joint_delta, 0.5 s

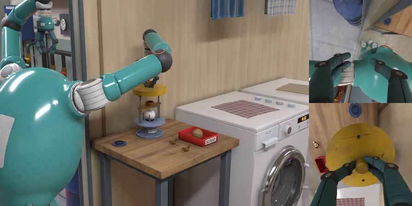R joints 123 52 -74 73 104 -100 -26, 580 -129 263, 3 4 -100, 25 97 5, 15, tips 0 -16 144, 12 15 146, -12 17 146. L joints 158 75 -61 117 -25 112 7, 201 158 450, 0 0 -100, 0 -100 0, 46, tips 0 32 145, 12 -31 147, -12 -31 147. Torso joints 417. Base. Camera -941 -1218 672, 79 55 -26, 57 -82 0

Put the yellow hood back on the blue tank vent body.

R491502500510496507504485t500526487i500478490m500473487 Lt500500501i500500500m500500500 B500500500
